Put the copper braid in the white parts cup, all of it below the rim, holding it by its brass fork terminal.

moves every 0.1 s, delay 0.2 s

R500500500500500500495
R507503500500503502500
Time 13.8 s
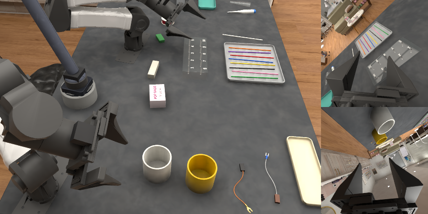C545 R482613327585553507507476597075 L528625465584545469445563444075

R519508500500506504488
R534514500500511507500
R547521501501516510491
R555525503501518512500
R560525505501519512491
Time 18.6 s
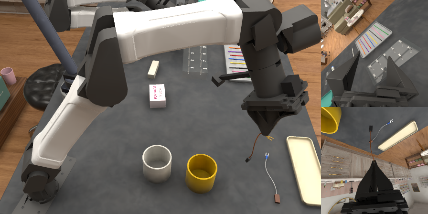C545 R554614350547581464564498577003 L528625465584545469445563444075

R488479503
R480488501
R468493500501498503500
R456492498502498503500
R448490497503498501500
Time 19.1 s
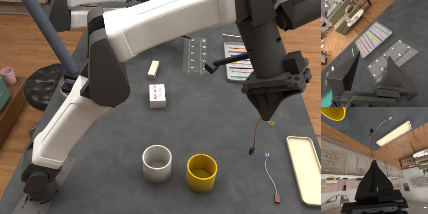C545 R550605350548581466557501582003 L528625465584545469445563444075

R443491496504499501500
R439496496504500503500
R439500496504500504500
R441502496504500505500
R446502496505500505500
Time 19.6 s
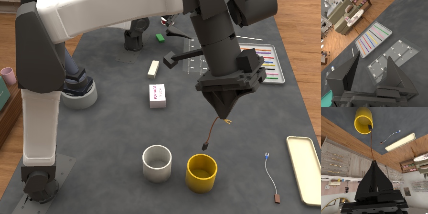C545 R527602347544584469556501583003 L528625465584545469445563444075

R453500497504500504500
R461500498504500503500
R471500498
R480501499502500502500
R488501499
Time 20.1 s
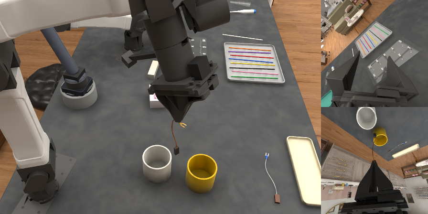C545 R508602345539588474556500583003 L528625465584545469445563444075

hold
hold
hold
hold
hold
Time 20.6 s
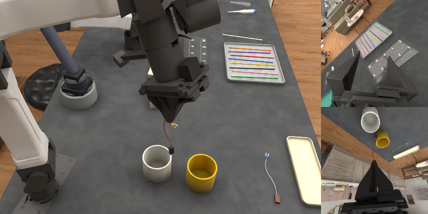C545 R505602345538589474556500583003 L528625465584545469445563444075

hold
hold
hold
hold
hold
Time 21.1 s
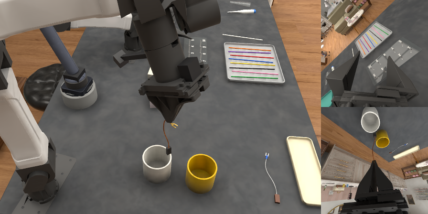C545 R505602345538589474556500583003 L528625465584545469445563444075

hold
hold
hold
hold
hold
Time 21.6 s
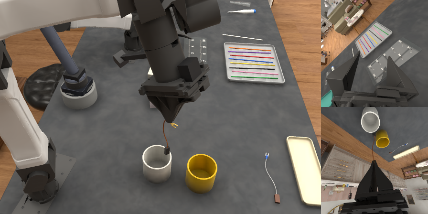C545 R505602345538589474556500583003 L528625465584545469445563444075

hold
hold
hold
hold
R489510502
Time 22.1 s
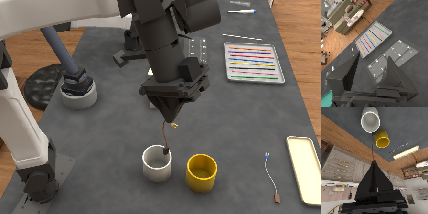C545 R505602345538589474556500583003 L528625465584545469445563444075

R484521503501500501500
R486534503
R494540503502499501500
R499541503
R499537504
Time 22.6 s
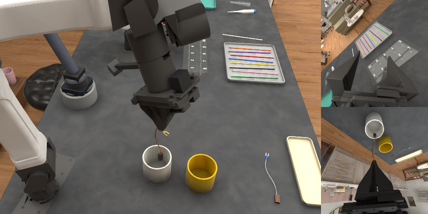C545 R501610345537589474556501583003 L528625465584545469445563444075

R497532505
R495529507
R494528510501500499500
R494528510
R496527506
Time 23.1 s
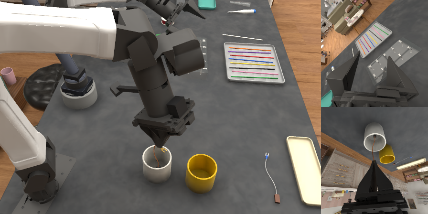C545 R500625347536590476555500584003 L528625465584545469445563444075

R500527502
R503527499
R504528499
R503529499
R501527498
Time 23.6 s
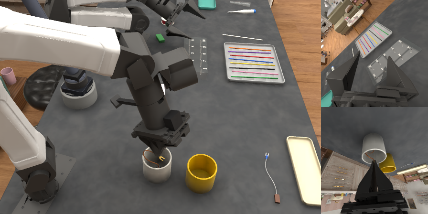C545 R499636349537590477555499583003 L528625465584545469445563444075

R499519498
R499511498
hold
hold
R499505498500500501511
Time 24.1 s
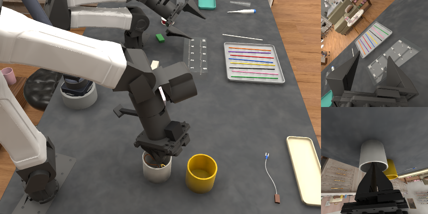C545 R500643349538590477555498583003 L528625465584545469445563444075

hold
hold
hold
R499501498
R499491498
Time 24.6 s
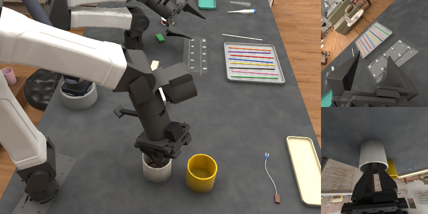C545 R500643349538590477555498583014 L528625465584545469445563444075

R498476499499500501503
R496457500
R494442499499500497538
R482440496497500494500
R470446493495500491537
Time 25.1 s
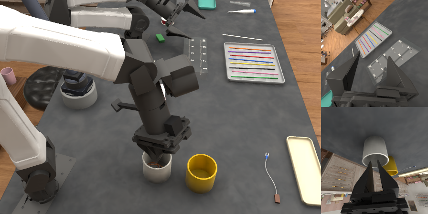C545 R499636349535590476555501583027 L528625465584545469445563444075

R464458492494500491500
R469469492494500491500
R481481495
R490489497
hold
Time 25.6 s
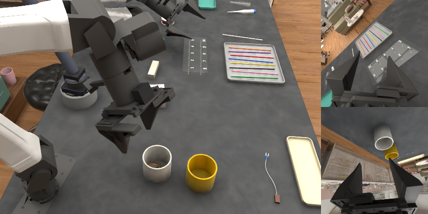C545 R487617346545584470555500583075 L528625465584545469445563444075

hold
hold
hold
hold
hold
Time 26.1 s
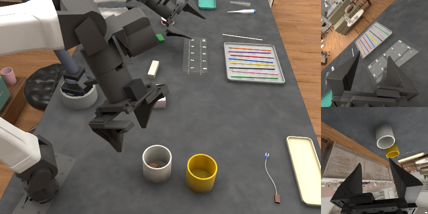C545 R486616346546583469555501584075 L528625465584545469445563444075

hold
hold
hold
hold
hold
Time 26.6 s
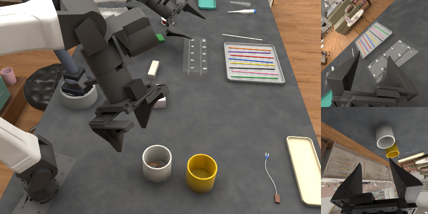C545 R486616346546583469555501584075 L528625465584545469445563444075

done
